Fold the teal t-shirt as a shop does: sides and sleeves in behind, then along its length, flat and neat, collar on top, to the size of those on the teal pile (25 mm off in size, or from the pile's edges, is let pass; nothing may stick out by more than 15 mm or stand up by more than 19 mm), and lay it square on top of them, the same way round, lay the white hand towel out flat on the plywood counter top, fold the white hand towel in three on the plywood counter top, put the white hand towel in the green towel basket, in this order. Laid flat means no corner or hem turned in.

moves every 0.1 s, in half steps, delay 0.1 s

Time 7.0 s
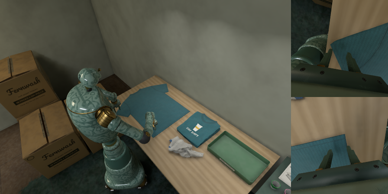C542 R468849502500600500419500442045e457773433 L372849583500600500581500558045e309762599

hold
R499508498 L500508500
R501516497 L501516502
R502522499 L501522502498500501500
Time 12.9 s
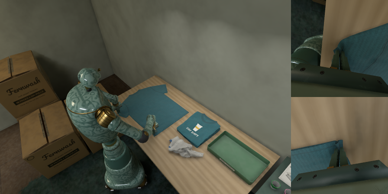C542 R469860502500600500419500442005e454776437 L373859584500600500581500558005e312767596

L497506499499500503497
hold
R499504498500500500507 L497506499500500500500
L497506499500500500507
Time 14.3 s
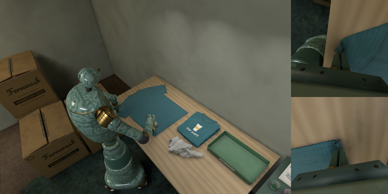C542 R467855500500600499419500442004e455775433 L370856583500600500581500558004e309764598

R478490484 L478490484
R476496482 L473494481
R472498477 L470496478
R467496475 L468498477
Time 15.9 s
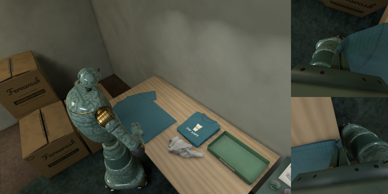C542 R433853476501600499419500442004e446775408 L336853558500600500581500558004e292752594

R481500487 L481500487
hold
L500500500
hold
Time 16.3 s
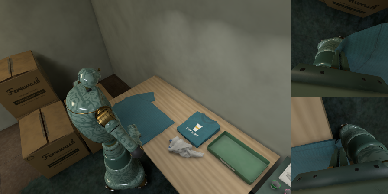C542 R429853473500600499419500442004e445775407 L333853556500600500581500558004e292752594

hold
hold
hold
hold
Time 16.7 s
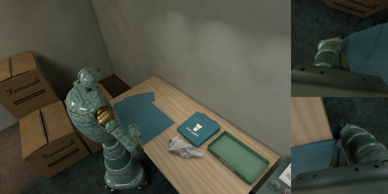C542 R429853473500600499419500442004e445775407 L333853556500600500581500558004e292752594

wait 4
R503496501 L503482503
R503494501 L508466506
R505494503 L513460509502502499500
R505492503 L518456511
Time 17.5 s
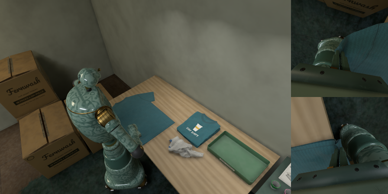C542 R430852473500600499419500442004e445775407 L334848557500600500581500558004e292749596

R506490505503502501500 L521454514
R508490506 L522452518
R510490505 L527452519
R511488507499500503500 L532452522499500503500
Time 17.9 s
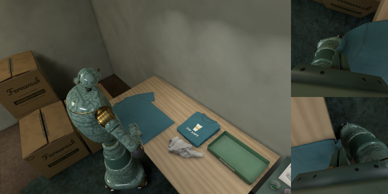C542 R431850475500600500418500443004e447774407 L339837560500600500582500558004e294742601

R511486509497500503500 L535454527497500503500
R513486509497500505500 L540454529497500505500
R514486510497500505500 L548458533497500505500
R516486512495500506500 L550464535495500506500
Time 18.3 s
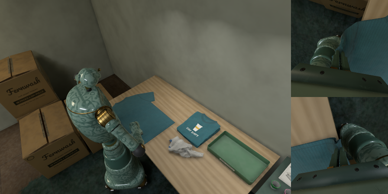C542 R434847476497600499418497443004e449773409 L348827566497600499582503558004e299738606

R516488512494500506500 L554470538495500506500
R519490513494500508500 L559474542494500508500
R521494512494500508500 L562478544494500508500
R521494514494500508500 L564484543494500508500
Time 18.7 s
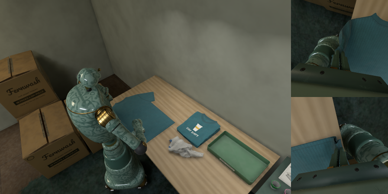C542 R438845479492599494418490443004e452772414 L360820575492600495582510557004e304742607

R521496514494500508500 L564494543495500510500
R521500512493500511500 L564502543493500511500
R519502515493500511500 L561506542492500509500
R519502513494500508500 L559508540494500508500
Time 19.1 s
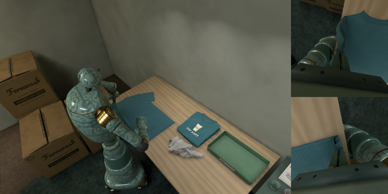C542 R442844482484598489419481444004e455772419 L374819585484598489581519556004e315753607

R516504512494500508500 L554512538496500508500
R516504510494500508500 L550514533496500508500
R514504510496500508500 L545518530496500508500
R511506509496500508500 L540522529496500508500
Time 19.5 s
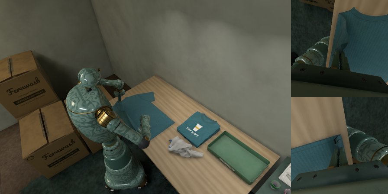C542 R446845485478596485421473445004e456772425 L386822593478596485579527555004e328760607

R511506509495500506500 L535524525495500506500
R511508507495500506500 L532526522497500505500
R508508506495500506500 L527524519497500505500e539524484
R508506504497500503500 L522520516
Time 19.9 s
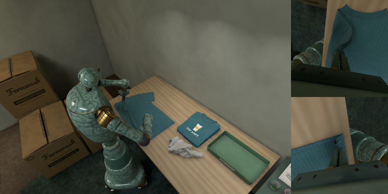C542 R449847487473595482422467446004e457773429 L394828598473594481577533554004e338765604

L511512509501500502500
R500500500
R498500501500500500500 L499500498
hold
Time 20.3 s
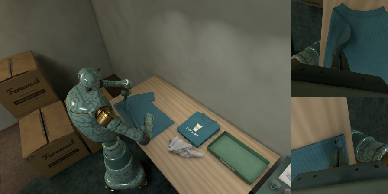C542 R449848487472594481423466446004e457773430 L396830600472594481577534554004e340766603

hold
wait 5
R502498499 L500498500
Re504506499 Le497502505
R500498500e507510496 L500498500e497506509
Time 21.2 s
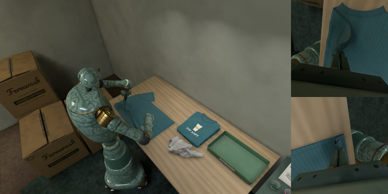C542 R450848487472594481423466446004e457773430 L396830600472594481577534554004e340766603

Re511512495 Le497510511
Re513514494 Le497512511
Re513518494 L500498500e496514514
Re515520495 Le496514516
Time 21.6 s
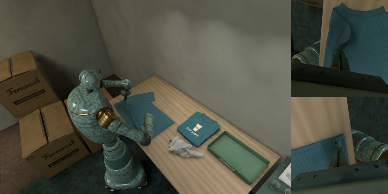C542 R450848487472594481423466446004e460777429 L396830600472594481577534554004e340769606

Re517522495 Le497514518
Re519522494 L500498500e497516518
Re520522496 Le498516520
R499498498e520522496 Le500516519
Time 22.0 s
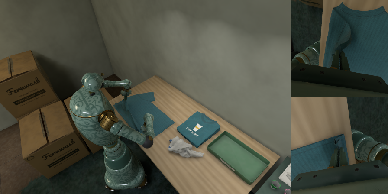C542 R449848487472594481423466446004e464782427 L396830600472594481577534554004e339772610

Re520522498 Le499516517
Re520522498 Le499516517
Re521522500 Le499516517
R500500500e521522500 L500500500e501516516
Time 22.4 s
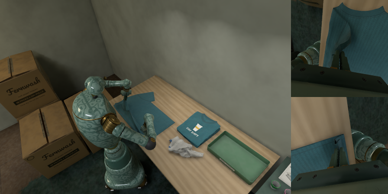C542 R449848487472594481423466446004e468787426 L396830600472594481577534554004e339776614

Re519518500 Le500514515
R500500500e515516502 Le500512513
R500500500e513514502 L500500500e501510510
Re509510501 Le500508508
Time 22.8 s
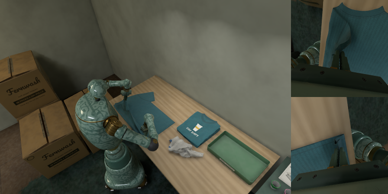C542 R449848487472594481423466446004e472790426 L396830600472594481577534554004e339779617

L498502501
Re503504501 Le499504503
hold
hold
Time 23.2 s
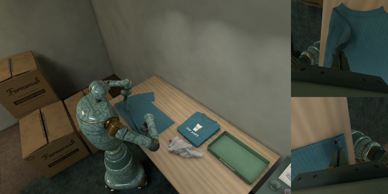C542 R449848487472594481423466446004e473791426 L396830600472594481577534554004e339780617

hold
hold
hold
hold
R500504500497500505500 L505508503497500503500
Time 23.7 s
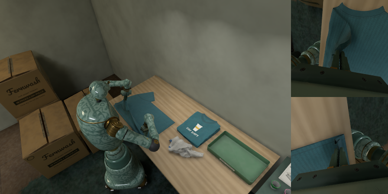C542 R450848487472594481423466446004e473791426 L396830600472594481577534554004e339780617

R500508500495500510500 L510516505494500508500
R503510501491498511500 L516524510491500511500
R503510503490498514500 L516528512491500513500
R503510503490500516500 L516532512491498513500
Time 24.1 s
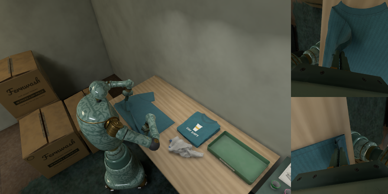C542 R450850488464590475427456448004e473792430 L399835602464590475574544551004e346782616

R503510501490500516500 L516534512490498514500
R503512501488500516500 L516538512488500516500e551508490
R503512503488500516500 L516540512488500516500e558502490
R505510503490500514500 L516540512490500516500e558504486
